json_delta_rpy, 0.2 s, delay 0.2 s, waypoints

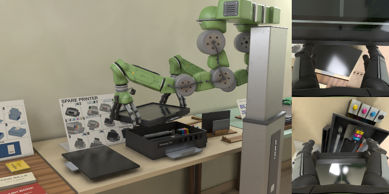R 405 23 203, 0 12 -99, -100 -1 0, 126, tips 19 -74 147, 18 74 147, -18 74 146, -18 -74 147. L 399 431 198, 0 -13 -99, -100 -1 0, 126, tips 18 74 147, 18 -74 147, -18 -74 147, -18 74 147. Base. Camera -607 1499 567, 63 -76 -17, -77 -64 0

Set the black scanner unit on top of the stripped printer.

{"right": {"position": {"x": -1.8, "y": 11.4, "z": 4.1}, "rotation": {"roll": 1.5, "pitch": 0.1, "yaw": -1.0}, "thumb": {"thumb_x": 0.0, "thumb_y": 0.1, "thumb_z": 0.0}, "index": {"index_x": 0.0, "index_y": -0.1, "index_z": 0.1}, "middle": {"middle_x": 0.0, "middle_y": -4.0, "middle_z": 1.2}, "ring": {"ring_x": 0.0, "ring_y": -2.2, "ring_z": -0.9}}, "left": {"position": {"x": 1.8, "y": -12.4, "z": -2.9}, "rotation": {"roll": -1.4, "pitch": -0.1, "yaw": -0.6}, "thumb": {"thumb_x": 8.6, "thumb_y": 2.4, "thumb_z": -1.7}, "index": {"index_x": 0.0, "index_y": 0.2, "index_z": -0.2}, "middle": {"middle_x": 0.0, "middle_y": 0.7, "middle_z": -0.4}, "ring": {"ring_x": 0.0, "ring_y": -0.7, "ring_z": -0.4}}, "base": {"forward": -12.9, "left": 4.2, "turn_left": -2.0}}
